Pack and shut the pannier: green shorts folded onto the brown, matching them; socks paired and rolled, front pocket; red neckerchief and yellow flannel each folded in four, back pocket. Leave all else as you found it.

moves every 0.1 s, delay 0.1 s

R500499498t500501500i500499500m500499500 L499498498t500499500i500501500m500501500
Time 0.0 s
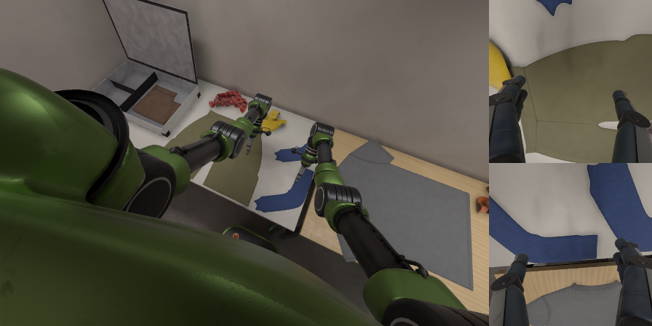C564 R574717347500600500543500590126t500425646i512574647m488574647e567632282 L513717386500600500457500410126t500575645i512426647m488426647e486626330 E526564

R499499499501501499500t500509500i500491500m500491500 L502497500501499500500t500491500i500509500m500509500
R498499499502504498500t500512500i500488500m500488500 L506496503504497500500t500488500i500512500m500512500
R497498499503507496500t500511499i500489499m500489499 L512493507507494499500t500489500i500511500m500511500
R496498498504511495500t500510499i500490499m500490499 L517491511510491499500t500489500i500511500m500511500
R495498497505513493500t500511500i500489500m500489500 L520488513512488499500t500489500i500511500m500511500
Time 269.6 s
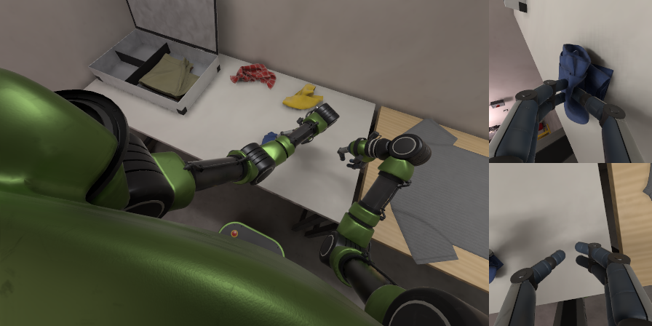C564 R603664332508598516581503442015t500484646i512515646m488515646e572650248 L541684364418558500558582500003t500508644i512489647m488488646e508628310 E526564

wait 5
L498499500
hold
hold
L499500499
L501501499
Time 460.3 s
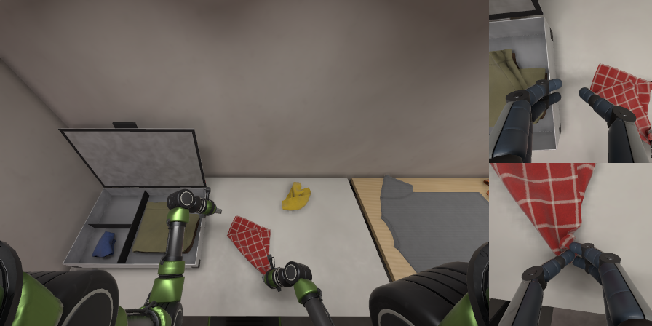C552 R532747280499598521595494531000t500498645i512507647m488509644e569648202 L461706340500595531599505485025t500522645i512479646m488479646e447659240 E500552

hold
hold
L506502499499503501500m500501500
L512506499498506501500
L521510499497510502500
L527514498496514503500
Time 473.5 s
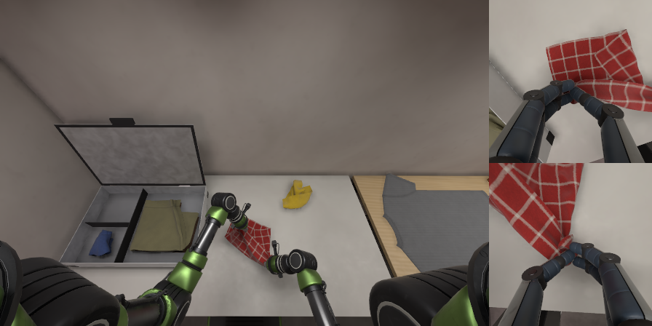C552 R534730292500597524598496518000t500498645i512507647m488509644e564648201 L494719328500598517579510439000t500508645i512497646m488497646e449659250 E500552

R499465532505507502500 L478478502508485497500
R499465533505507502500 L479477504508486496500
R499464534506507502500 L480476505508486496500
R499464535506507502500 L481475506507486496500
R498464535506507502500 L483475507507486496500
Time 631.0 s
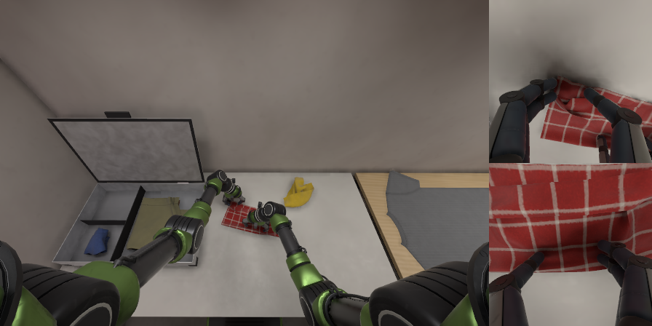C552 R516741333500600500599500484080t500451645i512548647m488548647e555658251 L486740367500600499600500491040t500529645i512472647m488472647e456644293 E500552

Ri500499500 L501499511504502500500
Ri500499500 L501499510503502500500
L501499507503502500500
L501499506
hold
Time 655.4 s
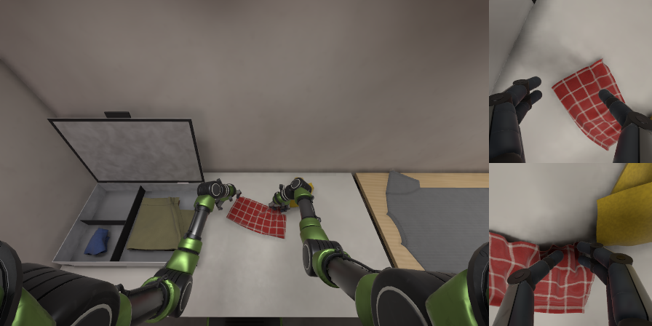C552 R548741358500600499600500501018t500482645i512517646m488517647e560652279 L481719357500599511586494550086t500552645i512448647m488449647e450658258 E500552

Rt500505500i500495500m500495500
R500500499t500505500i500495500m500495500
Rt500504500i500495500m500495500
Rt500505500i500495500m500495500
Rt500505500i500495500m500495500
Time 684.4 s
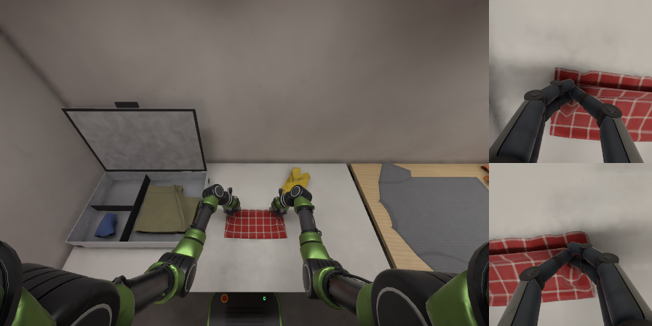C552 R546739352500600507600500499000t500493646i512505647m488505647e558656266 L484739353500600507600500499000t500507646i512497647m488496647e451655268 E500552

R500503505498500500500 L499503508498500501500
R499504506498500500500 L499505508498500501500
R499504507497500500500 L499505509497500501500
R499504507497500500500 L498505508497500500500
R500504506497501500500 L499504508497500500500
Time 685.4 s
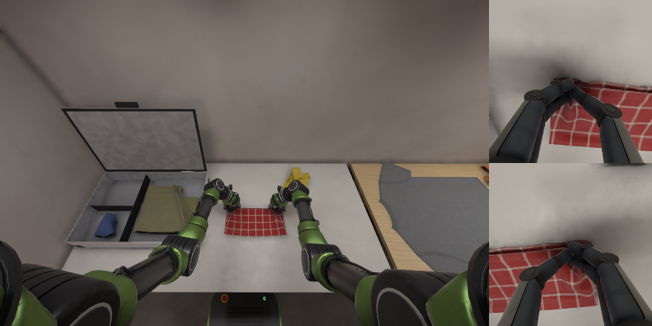C552 R545742357500600500600500499000t500493646i512505647m488505647e559653276 L484742358500600500600500499000t500507646i512497647m488496647e453651280 E500552

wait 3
Rt500512494i500491496m500492496 Lt500487494i500509495m500509495
R501499498t500499497i500503498m500503498 Lt500500497i500497498m500497498
Rt500486499i500515499m500516499 Lt500514500i500483500m500486500
Rt500481500i500520500m500520500 Lt500519500i500484499m500480500
Rt500483501 Lt500518501i500481500m500482501
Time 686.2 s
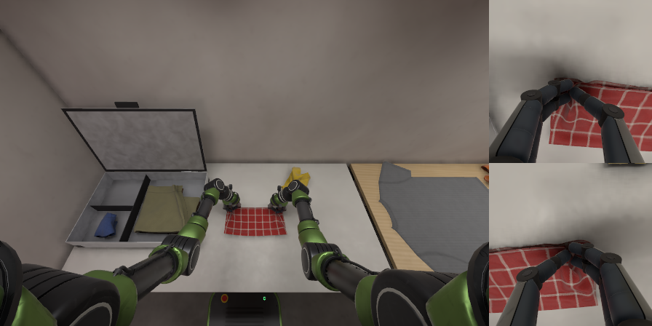C552 R545742357500600500600500499002t500490644i512509646m488509646e559653276 L484742358500600500600500499000t500510644i512492646m488492646e453651280 E500552

Rt500491501 Lt500509500i500489500m500490500
Rt500497500
Rm500501500
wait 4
R499495499 L500495499
R499491499 L500491499
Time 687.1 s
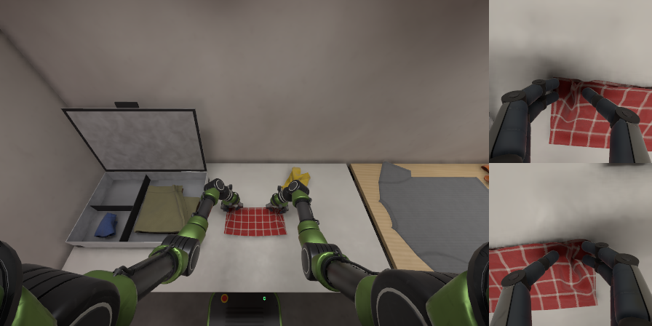C552 R545742357500600500600500499035t500474645i512525647m488525646e559653276 L484742358500600500600500499034t500526645i512475646m488475646e453651280 E500552

R500485499 L500485499
R500481499 L500481499
R500477498 L500476499
R499474498 L501475499
R498473495 L502474498
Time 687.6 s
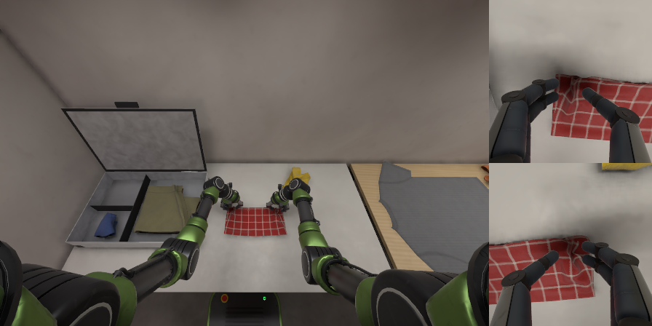C552 R545737357500600500600500499035t500474645i512525647m488525646e559654274 L484737358500600501600500499034t500526645i512475646m488475646e453652277 E500552

R496474493 L503474498
R496476492 L503476498
R495479492 L504479497
R496483492 L503483498
R497487494 L503487498
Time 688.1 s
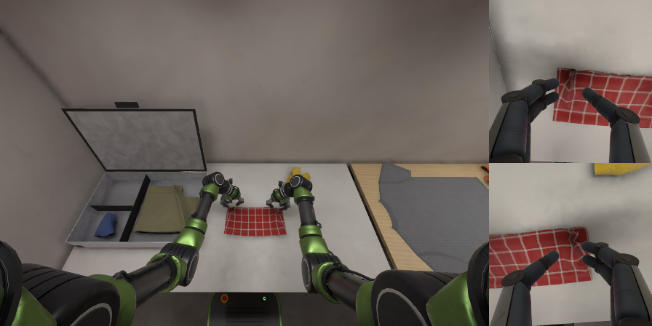C552 R544726354500600500600500498035t500474645i512525647m488525646e558656268 L485726358500600501600501499034t500526645i512475646m488475646e452653274 E500552

hold
R499497497 L501496499
hold
hold
hold
R499502501 L500503498
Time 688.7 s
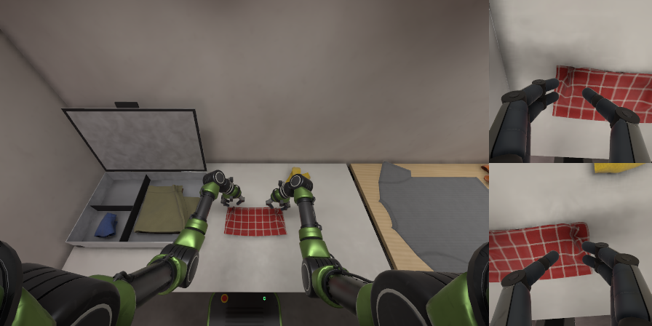C552 R543724353500600500600500499035t500474645i512525647m488525646e558656267 L486724358500600500600501499034t500526645i512475646m488475646e452653273 E500552

R499507502 L501507498
R499513504500499500500 L503513497500499500500
R498517504 L504517497
R498521505500498500500 L505521497500499499500
R497523504 L505523497500499499500
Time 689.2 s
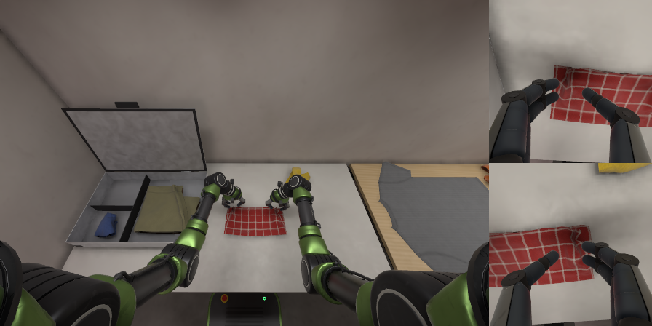C552 R543728354500600500600500499035t500474645i512525647m488525646e558655269 L487728357499600500600501500034t500526645i512475646m488475646e453653274 E500552

R497524503 L505524498
R497524502500499500500 L504525498500499500500
R498523501 L504523498
R498521500 L503520498
R498516499 L503516499
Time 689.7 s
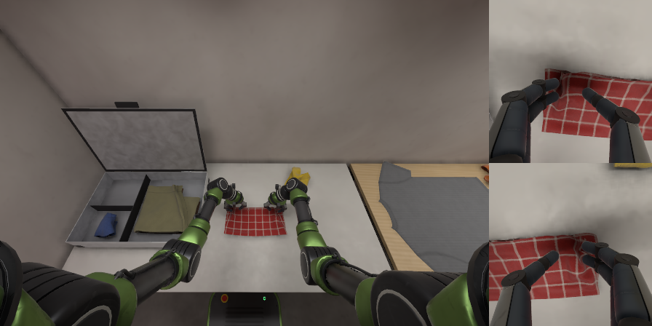C552 R542738356500600499600500501035t500474645i512525647m488525646e558654274 L489738357500600500600500501034t500526645i512475646m488475646e454652277 E500552

R498511499 L501512499
R499506499 L501507499
hold
hold
hold
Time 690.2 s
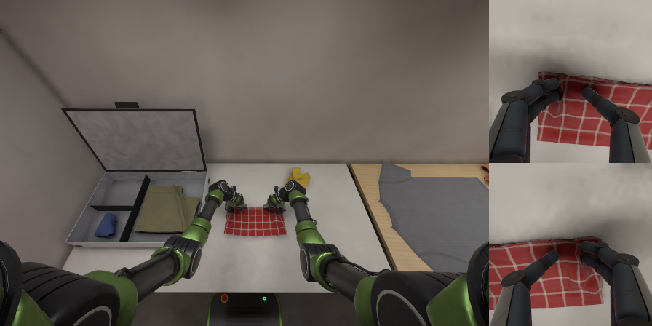C552 R541742356500600500600500501035t500474645i512525647m488525646e558653276 L489742356500600500600500501034t500526645i512475646m488475646e455651279 E500552

hold
R500500499
R500501499 L499500499
L499501499
R500501499
L500501499
R499501499 L500501499
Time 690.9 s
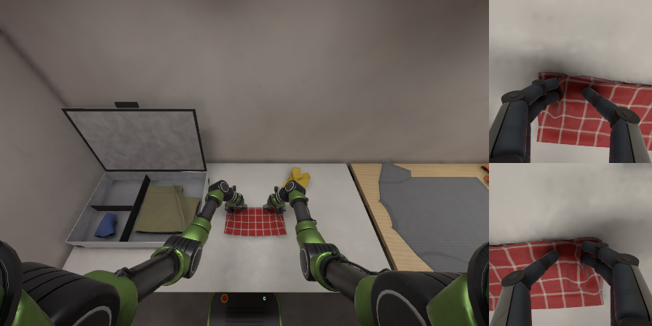C552 R541743356500600500600500501035t500474645i512525647m488525646e558653276 L489743356500600500600500501034t500526645i512475646m488475646e455651279 E500552

R499500499
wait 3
L500500499
R500500499 Li500501500
L500501499
R500501499
hold
Li500500501
hold
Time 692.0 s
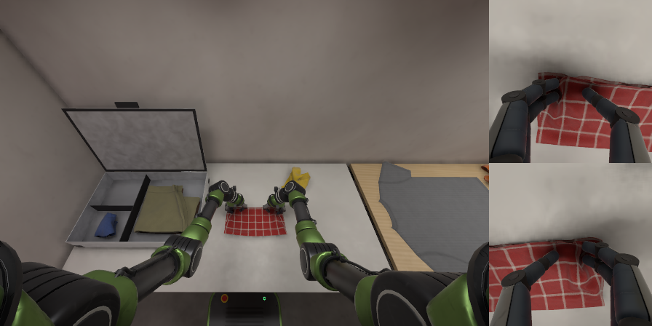C552 R541743356500600500600500501035t500474645i512525647m488525646e558653277 L489743357500600500600500501034t500526645i512475647m488475646e455651280 E500552

hold
R501500499t500490500i500510500m500510500 L499501499t500509500i500490500m500491500
R502500499t500483500i500517500m500518500 L497501499t500514500i500483500m500486500
R504500499t500482500i500519500m500519500 L495500499i500481500
R505500499t500487499i500515499m500515499 L494500498i500484500m500491500
R505500499t500497500i500510499 L494501498i500488499m500494500
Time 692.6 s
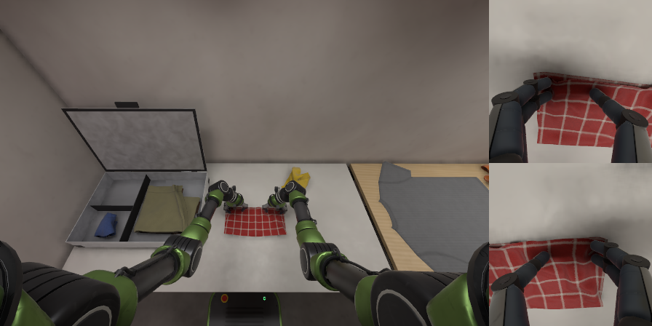C552 R542743356500600500600500501067t500457645i512540646m488541646e558653277 L488743357500600500600500501059t500539645i512461646m488463646e455651280 E500552

R505499499t500502500i500503500m500503500 L495501499m500495500
R504499499t500509500i500492500m500493500 L495500499i500496500
R504500499t500513499i500486500m500487500 L495500499t500499500m500498500
R504500499t500513499i500486500m500486500 L495500499t500495500i500505501m500503501
Rt500511498i500489499m500489499 Lt500490499i500510500m500508500
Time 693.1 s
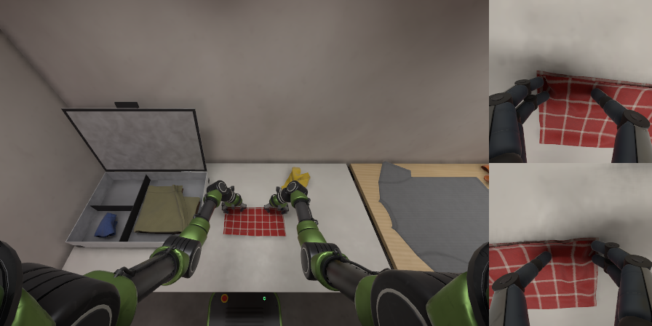C552 R544743356500600500600500501051t500467644i512534646m488536646e558653277 L486743357500600500600500501064t500539645i512453646m488461646e454651279 E500552

R501500499t500506500i500492500m500492500 Lt500487498i500512500m500510499
Rm500495500 Lt500491499i500509500
Li500506500m500506500
Ri500498501 Li500504500m500504501
Lt500500501
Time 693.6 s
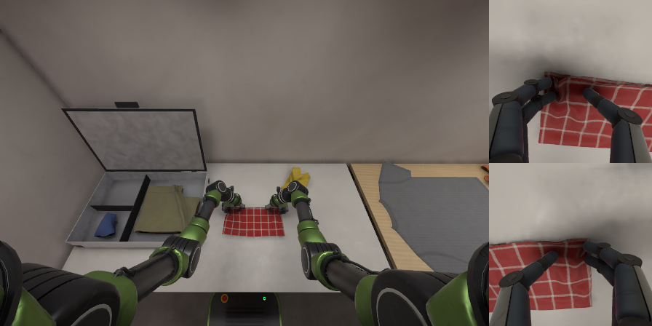C552 R545743356500600500600500501038t500473644i512527646m488528646e559653277 L486743357500600500600500501041t500527644i512465646m488472646e454651279 E500552

Rm500499501 L500500499
Rt500499501
Rt500500501 Li500501500m500501500
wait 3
R500501499t500499500i500501500m500501500
Rt500498500i500502500 Lt500501500
hold
Rt500498500i500503500m500502500
hold
hold
R500501499t500498501i500502501
Ri500502501m500501501
hold
Rm500501501
hold
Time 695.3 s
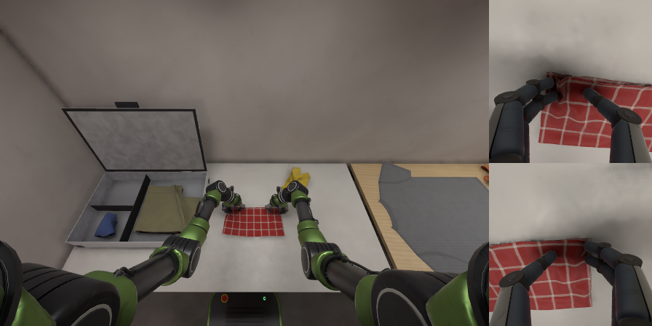C552 R545743356500600500600500501042t500470646i512529647m488528647e559653277 L486743357500600500600500501041t500528645i512467646m488473646e454651279 E500552

L500499499m500500501
Rt500499500 L500498499t500501501m500499501
L500496499t500502500i500502500m500498500
L500493500t500503500i500503500m500497500
R500501499 L500489500500500498500t500502500
L500487500500500494500
L501487500500500490500
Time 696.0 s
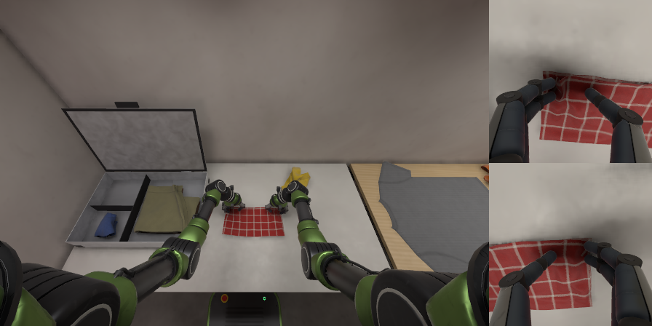C552 R545743356500600500600500501042t500470646i512529647m488528647e559653277 L486741357501600500600499501044t500531645i512469646m488470646e453652278 E500552

L503494500500500491500
L504501500500500494500
L504507500500500497500
Rt500500499 L503508500
Rt500500499 L502508499
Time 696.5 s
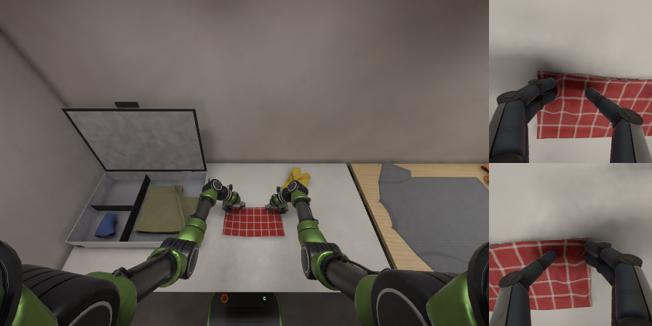C552 R545743356501600500600499501042t500470646i512529647m488529647e559653277 L488740357510599500599490501044t500531645i512470646m488470646e452652278 E500552

Rt500501500 L501506499
hold
hold
Rm500501500
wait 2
L497499499
Rt500499500 L494500499
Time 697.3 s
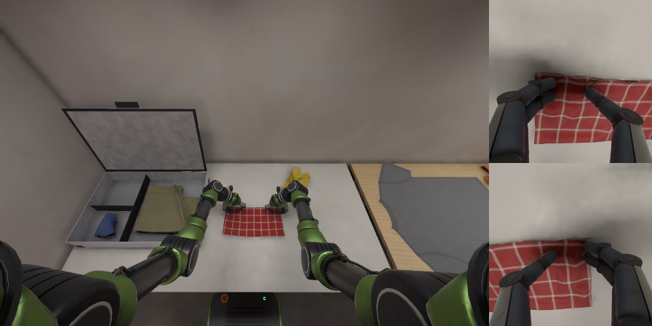C552 R545743356501600500600499501041t500471645i512529647m488529647e559653277 L488742357511599500599489501044t500531645i512470646m488470646e452651280 E500552

Ri500501500 L492500499
L492500499
Ri500501500 L492500499
Ri500500501 L492500499
L491500499
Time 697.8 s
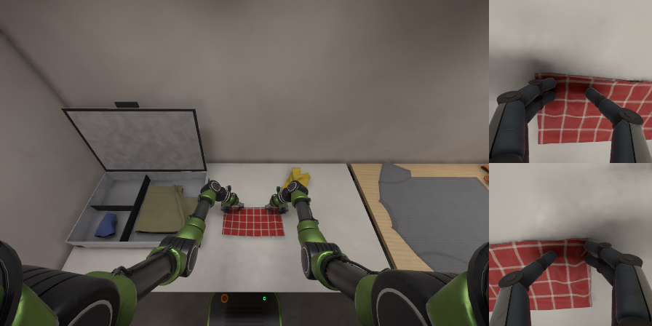C552 R545743356501600500600499501042t500470645i512529646m488529646e559653277 L485743357511599500599489501044t500531645i512470646m488470646e451651279 E500552

L492500499i500500501
L494500499
Ri500501500 Li500499501
hold
Rt500501500
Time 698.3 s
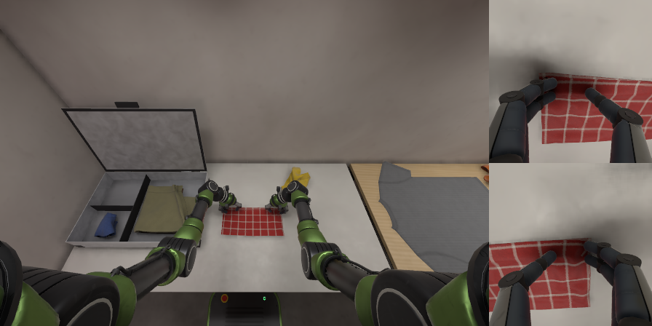C552 R545743356501600500600499501042t500470645i512528647m488529647e559653277 L482743357511599500599489501043t500531645i512472647m488470646e451651279 E500552

Li500497500
Lm500499501
R500498499 L499497499i500496501
R500493498 L498492499i500496501
R500486498 L498485499
R500479498501500501500 L499479499500500501500i500499500
R499474495i500499500m500499500 L501475498500500503500i500501499
R497472491502500501500 L505473499500500505500m500500499
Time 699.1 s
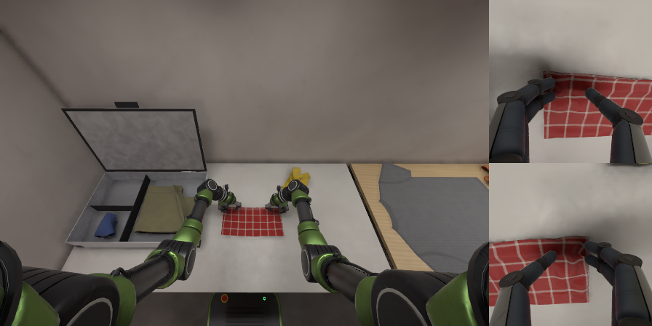C552 R545739356500600500600500501042t500471645i512529647m488529647e559654273 L482738356510599500599490501045t500531645i512468647m488470647e450653275 E500552

R494473486502500500500 L509474498500500506500
R492476482502500500500 L512477498500500506500i500501500
R492481481502500500500 L513482498500500506500
R493486482 L512486498
R495491487 L508491498500500503500
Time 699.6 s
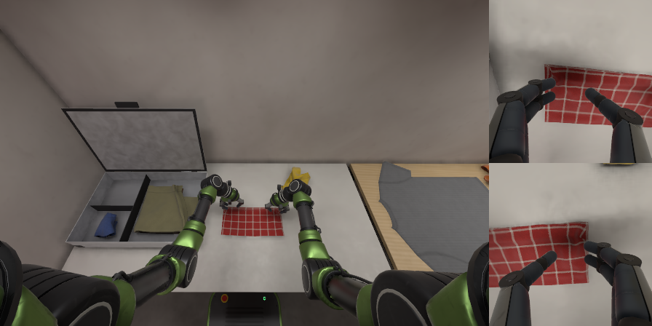C552 R543730351500600503600500501041t500471645i512528647m488528647e558656265 L485729356503600500600497501044t500531645i512470646m488470646e452654273 E500552

hold
R498497497 L502498499
hold
R499499499
hold
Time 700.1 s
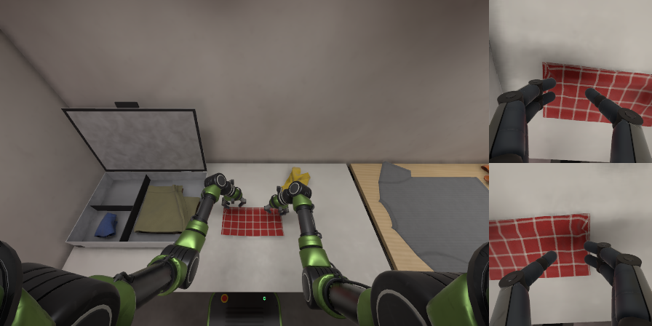C552 R541727348500600503600500501041t500471645i512528647m488528647e557657261 L487727356500600500600500501044t500531645i512470646m488470646e453654273 E500552

R500500498t500496500i500504500m500504500 Lt500505500i500495500m500496500
R499500493501500500500t500490500i500510500m500510500 L503499499t500508500i500492500m500492500
R497500487 L506500499
R494500479502500500500 L511500499
R491501474502500500500 L514501499499500500500
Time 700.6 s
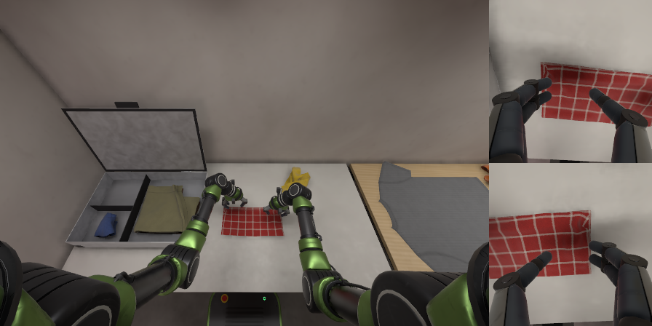C552 R541727346500600504600500501058t500462645i512536647m488537647e557657259 L488727356500600500600500501057t500538645i512463646m488463646e453653273 E500552

R487502470503501500500 L518501500
R485503469503501500500 L519502500
R482504471503501500500 L520504499
R481504475503500500500 L520504499
R477504479 L520504499500501500500
